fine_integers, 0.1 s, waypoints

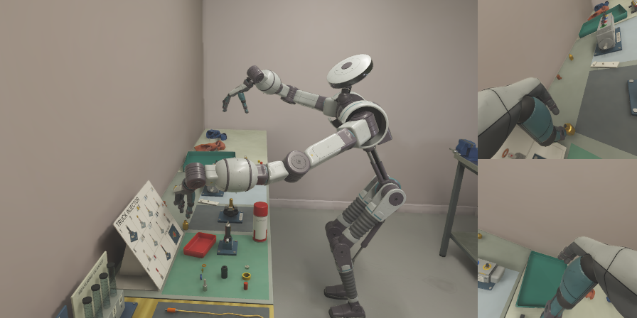R 744 -250 407, 0 0 -100, 97 -23 0, 119, tips 21 -14 152, 30 130 154, 6 130 155. L 913 562 90, 3 -4 -100, -68 73 -5, 17, tips 22 -32 153, 23 -85 155, 8 -54 92. Base. Camera 589 2071 834, 5 -95 -31, -100 -6 2
74426,-25047,40728,24634,19427,-29,11900,2132,-1359,15191,2994,12958,15360,576,13026,15451,91296,56171,9003,-11448,29062,-777,1732,2153,-3167,15348,2255,-8463,15500,814,-5416,9239,0,0,0

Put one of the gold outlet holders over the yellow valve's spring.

74424,-25044,40731,24510,19574,-68,11900,2124,-1353,15192,2996,12954,15362,572,13023,15453,91235,56184,7523,-11477,29048,-734,1705,2169,-3220,15313,2261,-8461,15466,899,-5442,9216,53,50,4
